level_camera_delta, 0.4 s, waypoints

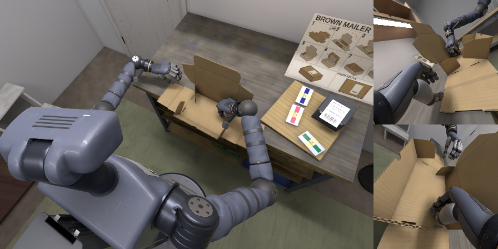R 85 905 466, 1 100 3, -65 -2 76, 0, tips 9 39 123, 21 49 125, 4 52 124, -12 52 121, -25 51 108. L -154 870 671, 58 80 -14, -78 60 19, 34, tips 15 -22 125, 21 -71 125, 4 -72 126, -13 -72 122, -28 -74 109. Base. Camera 1722, -10 90 42, 99 11 0

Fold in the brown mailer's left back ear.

R498521496496499500500t507515495i499492496m500498499r500499500l497501500 L502502511501498501499t500500500m500499500r500499500l500500500 B500500500
